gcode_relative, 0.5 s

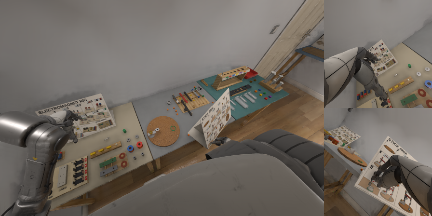R 226 -507 61, 60 23 -77, 72 28 64, 0, tips 20 57 129, 29 57 136, 5 41 127, -11 47 61. L 497 233 392, 0 0 -100, -100 0 0, 104, tips 9 10 133, 25 -112 135, 6 -113 135, -11 -113 131. Base. Head -24 52. Camera 121 -32 850, 56 -25 -79, -41 -91 0

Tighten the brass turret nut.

T1 G91 G1 X7.3 Y3.3 Z-0.8
T1 M100 (index) -0.1 0.3 0.2
T2 G91 G1 X0.3 Y-0.1 Z-0.1
